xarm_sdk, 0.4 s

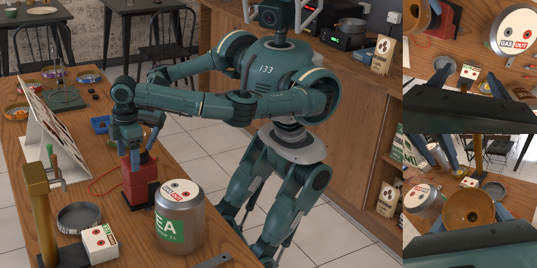R 553 6 223, 63 52 -58, 64 -77 0, 82. L 623 136 257, 0 -1 -100, -6 100 -1, 82. Base. Camera 961 1169 934, -42 -77 -49, -88 47 1
right.set_servo_cartesian([552.9, 6.3, 223.4, -179.8, -54.8, 39.7])
right.set_gripper_position(632)
left.set_servo_cartesian([622.9, 136.2, 257.0, -179.7, 0.2, -176.4])
left.set_gripper_position(637)
base.move(0.0, 0.0, 0.0)

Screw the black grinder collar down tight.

right.set_servo_cartesian([553.1, 6.4, 229.6, -179.0, -54.7, 39.2])
right.set_gripper_position(572)
left.set_servo_cartesian([622.2, 135.8, 258.3, -179.7, 0.3, -176.5])
base.move(-0.1, -0.2, 0.0)
